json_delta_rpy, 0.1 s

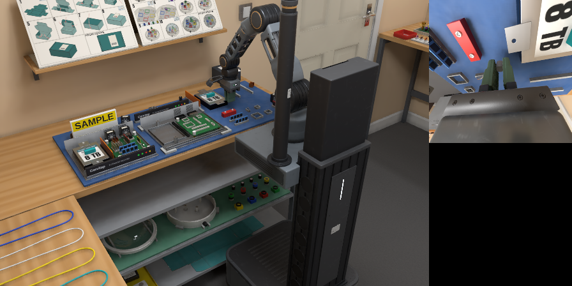R 484 1 927, 0 0 -100, 100 -5 0, 12. Base. Camera -1029 1065 1810, 72 -46 -52, -55 -83 -2

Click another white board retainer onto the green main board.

{"arm": {"position": {"x": 2.1, "y": 23.0, "z": 2.8}, "rotation": {"roll": 0.0, "pitch": 0.1, "yaw": 2.5}, "grip": 0.06}}
